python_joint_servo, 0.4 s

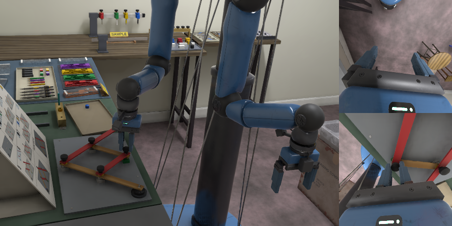R joints -39 -2 103 0 -101 168, 350 -1 872, 0 0 -100, 77 -63 1, 24. L joints 90 -10 123 0 -113 -20, 80 498 938, 0 0 -100, -94 34 0, 94. Torso joints 771. Base. Camera 925 1015 1604, -53 -72 -45, -82 56 7
right.servo_j([-0.676, -0.029, 1.792, -0.006, -1.764, 2.933])
right.gripper.move(0.024)
left.servo_j([1.570, -0.168, 2.142, 0.000, -1.974, -0.351])
left.gripper.move(0.094)
torso.move(0.771)
base.move(0.000, 0.000, 0.000)

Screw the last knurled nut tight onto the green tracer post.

right.gripper.move(0.039)
